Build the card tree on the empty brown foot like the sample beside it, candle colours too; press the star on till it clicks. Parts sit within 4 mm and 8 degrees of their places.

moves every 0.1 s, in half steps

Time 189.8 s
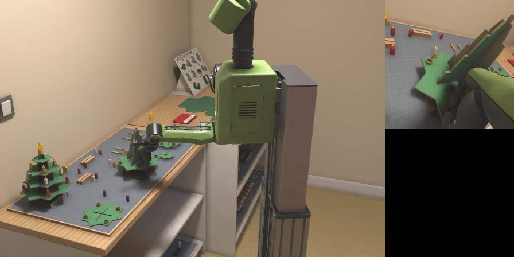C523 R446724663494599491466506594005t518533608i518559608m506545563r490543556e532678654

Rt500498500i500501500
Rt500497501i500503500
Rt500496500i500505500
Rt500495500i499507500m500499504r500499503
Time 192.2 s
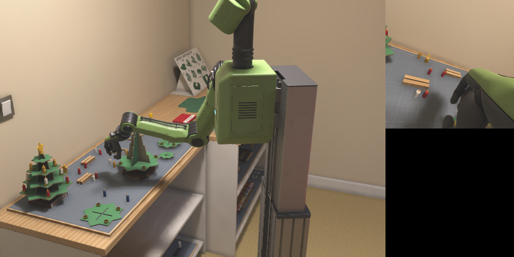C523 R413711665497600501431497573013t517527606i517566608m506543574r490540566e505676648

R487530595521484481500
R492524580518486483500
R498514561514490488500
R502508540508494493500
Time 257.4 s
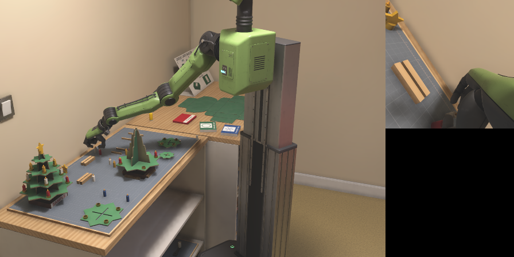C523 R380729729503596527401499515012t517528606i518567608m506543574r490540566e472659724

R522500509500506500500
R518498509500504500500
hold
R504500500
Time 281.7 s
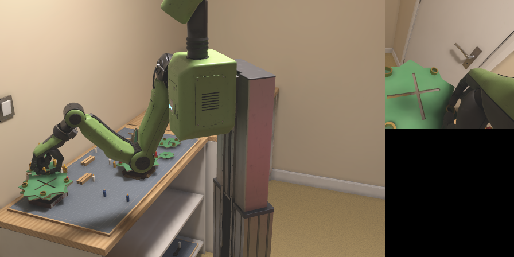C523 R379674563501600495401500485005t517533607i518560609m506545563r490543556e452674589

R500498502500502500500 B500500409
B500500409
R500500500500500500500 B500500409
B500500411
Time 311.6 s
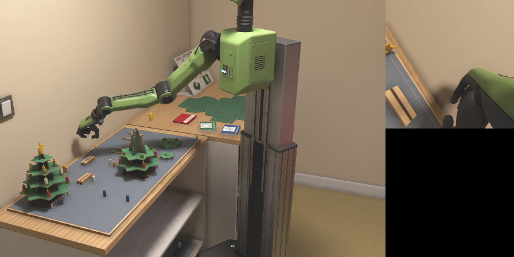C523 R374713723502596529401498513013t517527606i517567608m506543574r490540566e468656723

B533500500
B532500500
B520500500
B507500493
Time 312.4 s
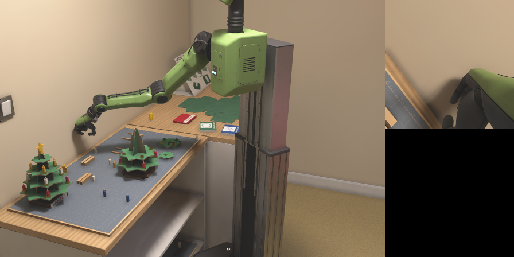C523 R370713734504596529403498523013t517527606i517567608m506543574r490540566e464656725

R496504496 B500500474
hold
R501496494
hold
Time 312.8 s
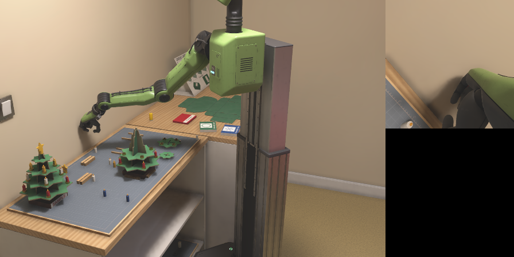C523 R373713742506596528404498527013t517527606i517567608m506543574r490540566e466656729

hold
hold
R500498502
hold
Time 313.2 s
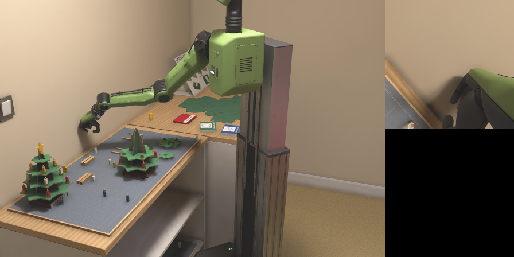C523 R372713742506596528404498527013t517527606i517567608m506543574r490540566e466656729

hold
hold
hold
R500502500
R500512500e500512500
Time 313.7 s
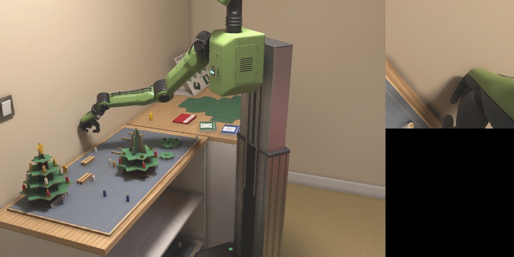C523 R372713742506596528404498527013t517527606i517567608m506543574r490540566e466656729

R500528498e500530500
R500542498e500544500
R500544500e500544500
R500536500e500536500
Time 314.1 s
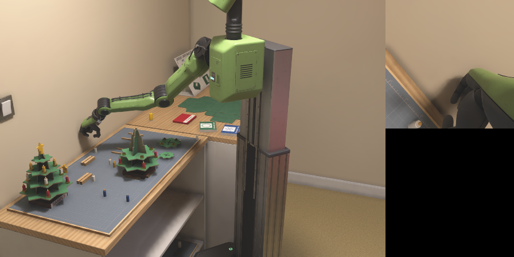C523 R372721742506596528404498527013t517527606i517567608m506543574r490540566e466663729

R500518500e500520500
hold
hold
hold
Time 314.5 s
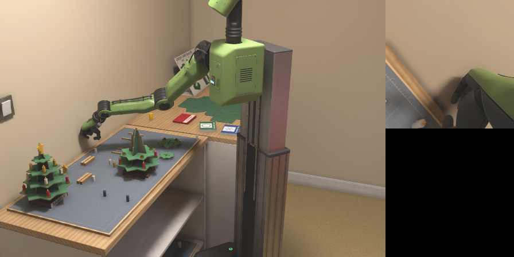C523 R372723742506596528404498527013t517527606i517567608m506543574r490540566e466666729

hold
R497514494498498500500
R495524491496498498500
R495526489496498498500
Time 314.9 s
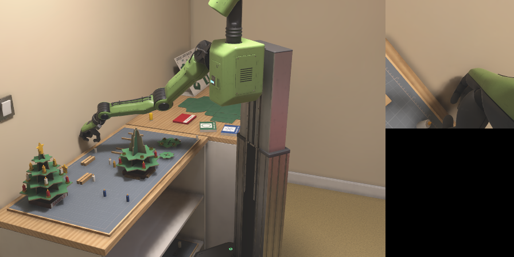C523 R372726741506596527403499526013t517527606i517567608m506543574r490540566e465666728

R495522491498498498500
R497514494
R498504496500498500500
hold
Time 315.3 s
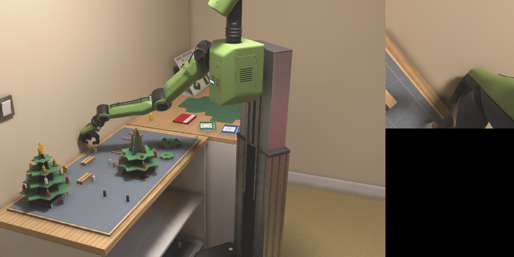C523 R371729739506596526403499525013t517527606i517567608m506543574r490540566e464666726

hold
R506500501502502498500
R514500502
R524500495
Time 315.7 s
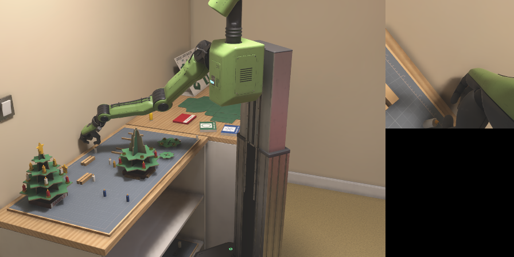C523 R373729740507596527403500525013t517527606i517567608m506543574r490540566e465666726

R529500489
R523500485500498502500
R515500488
R505502491498500502500
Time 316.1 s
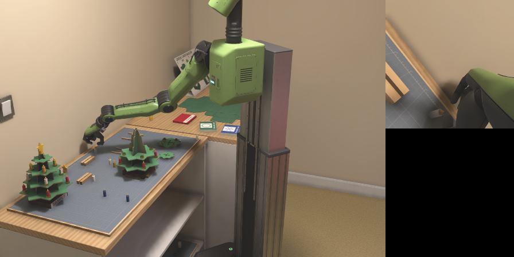C523 R377728737506596527403499524013t517527606i517567608m506543574r490540566e470669729

hold
hold
hold
R500508500
R500516500500498498500
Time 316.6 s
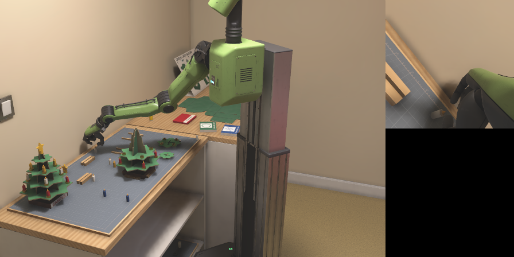C523 R377729737506596526403499525013t517527606i517567608m506543574r490540566e470669729

R500526500500496498500
R500530500498496500500
R500528500
R500520500498498500500
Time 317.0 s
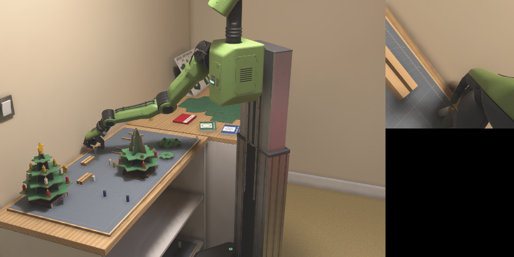C523 R377735737506597525403500523013t517527606i517567608m506543574r490540566e469670727

hold
hold
hold
Rt500504500i501495500
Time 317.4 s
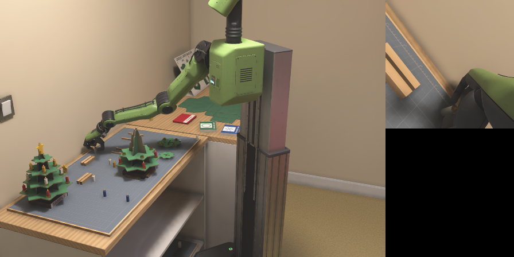C523 R377736737506597525402500522013t517527606i517567608m506543574r490540566e469670726

hold
Rt500504500i501495500
Ri500494500
Rt500502500i500495500
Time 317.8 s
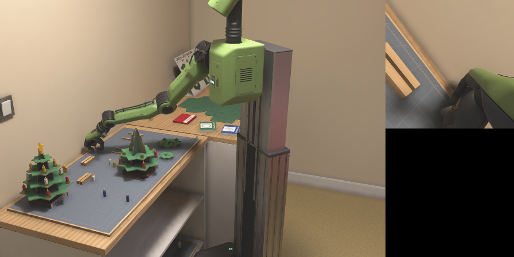C523 R377736737506597525402500522005t517532606i518560608m506543574r490540566e469670726

Rt500502500i500494500
Rt500503500i501494499
Rt500501500i500499499
Rt500501499i500498498m500500499r500500499
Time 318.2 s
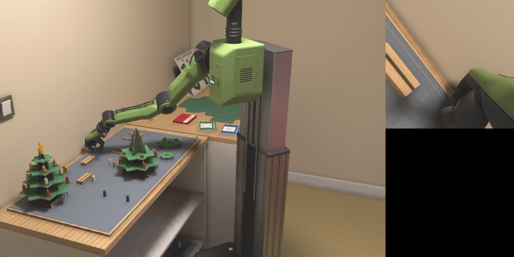C523 R377736737506597525402500522002t517533607i518557608m506543574r490540566e469670726

Rt501503498i501497498m500500497r500500497
Ri501496498
Rt501504498i501495498m500500497r500500497
Rm500500497r500500497
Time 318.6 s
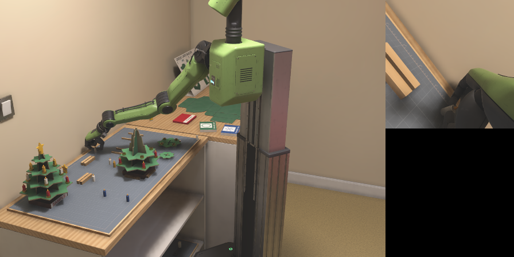C523 R377736737506597525402500522001t518534606i519556608m506543571r490540562e469670726

Rt500503499m500500497
Rm500500497r500500497
R500494500
R500484500502500500500m500500497r500501498
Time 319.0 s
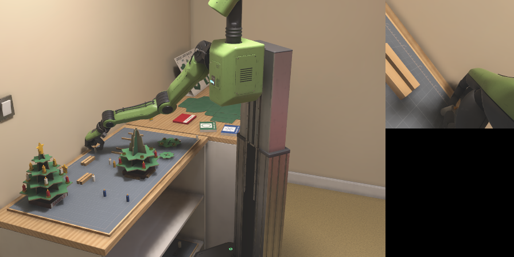C523 R377736737506597525402500522001t518534606i519556608m506543568r490540559e469670727

R503464492504498502500
R508444479504494504500
R518428464507490505500m500501498r500501499
R531418450507486507500
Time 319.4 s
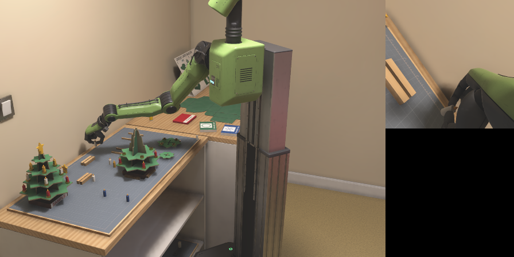C523 R379723732501596529402496517001t518534606i519556608m506544565r490542558e473671731

R542416441507482507500
R552420440507482505500
R560426443507482505500
R568432444504484504500
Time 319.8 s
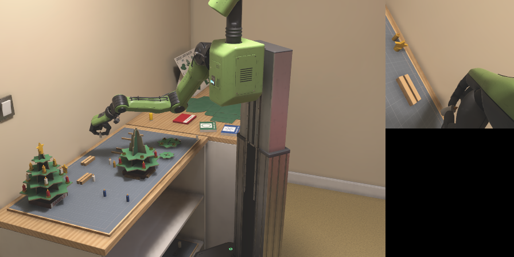C523 R390707721492594533401490504001t518534606i519556608m506544564r490542558e482673737

R574434445504484504500
R579436449504484504500
R583444453502482502500
R589456454502482500500
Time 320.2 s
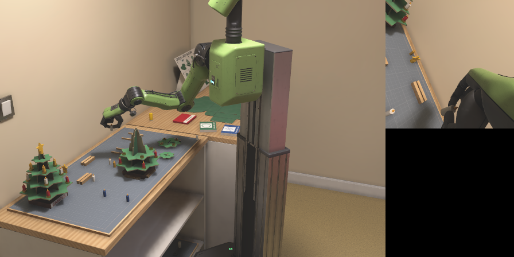C523 R406694711486593534401488492001t518534606i519556608m506544564r490542558e490673743

R589478454500482498500
R586508456495482494500
R570536462493484491500
R547550471493490491500
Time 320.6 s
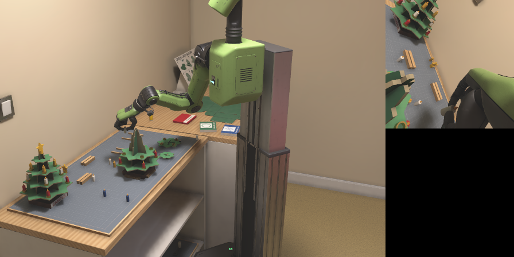C523 R421695704485594531402490481001t518534606i519556608m506544564r490542558e500676745

R526546479493494493500
R513536487495496494500
R507520493498498496500
R504510496
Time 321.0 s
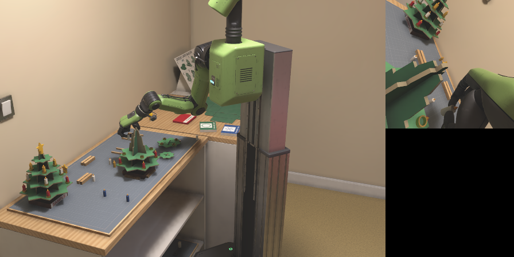C523 R425703700488595527403494478001t518534606i519556608m506544564r490542558e505678743

hold
hold
hold
R498512500500498500500
R498524502498496500500
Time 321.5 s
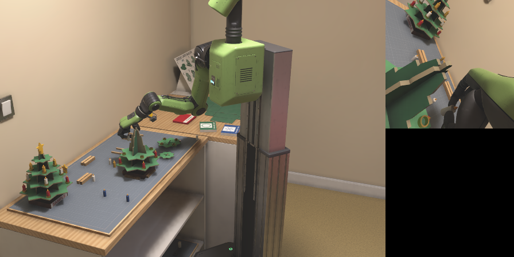C523 R425705700488596527403494477001t518534606i519556608m506544564r490542558e506678742

R498526502498496500500
R500520500
R500520500500496500500
R500520500500496500500
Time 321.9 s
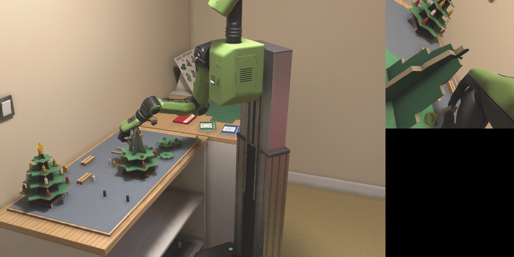C523 R425709701487596526403494475001t518534606i519556608m506544564r490542558e508679743

R500514500500496500500
hold
hold
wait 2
Rt500502499i501497499
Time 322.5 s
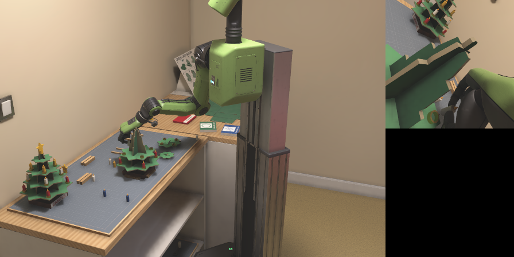C523 R425711701487596526404494474001t518534606i519556608m506544564r490542558e509679743

Rt500501500i500499500
Rt500499500i500501500
Rt500498500i499502499
Rt500496500i500503499
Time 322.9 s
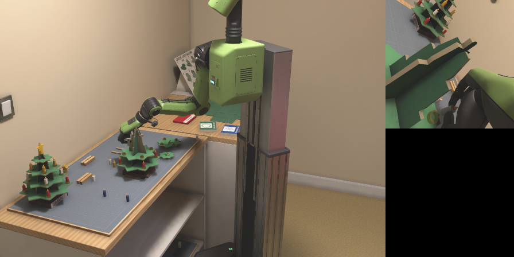C523 R425711701487596526404494474004t518533606i518558608m506544564r490542558e509679743

Rt500495500i500504499
Rt499494500i499508500m500499504r500499504
Rt500498500i499506500m500499507r500499505
Rm500499507r500499506
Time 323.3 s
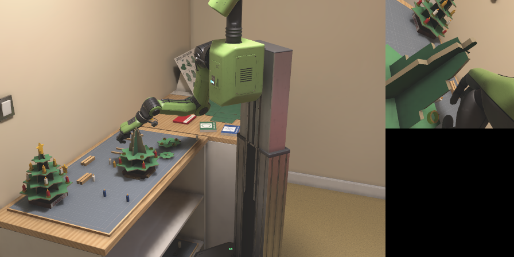C523 R425710701487596526404494474012t517527606i518566608m506543569r490541562e509679743

Rt500501500m500500506r500499505
R500498500
R500488500
R503476506502502502500t500499500i500501500m500500501
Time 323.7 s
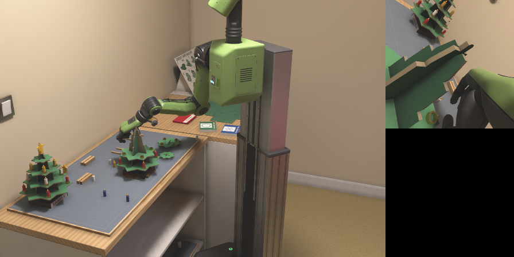C523 R425709701486596526404493474012t517528606i517566608m506543573r490540566e509678743

R518478532505502506500
R537490560507498505500
R560512570504490504500
R571530563500482496500
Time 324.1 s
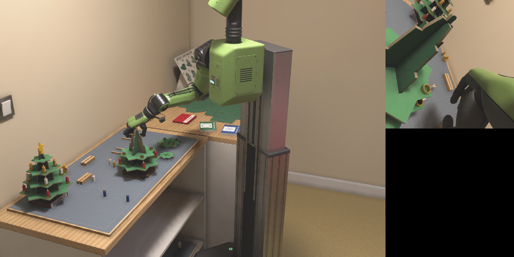C523 R433708712483594528405492470013t518527606i517567608m506543574r490540566e511665760

R567544539497482490500
R552550518497488488500
R535542508497494490500
R523528506499496494500
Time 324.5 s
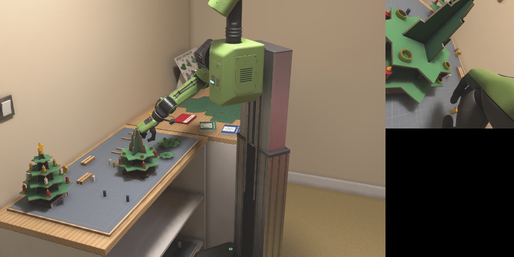C523 R443717716487596525407497462013t518527606i517567608m506543574r490540566e515653771

hold
R504504502
hold
hold
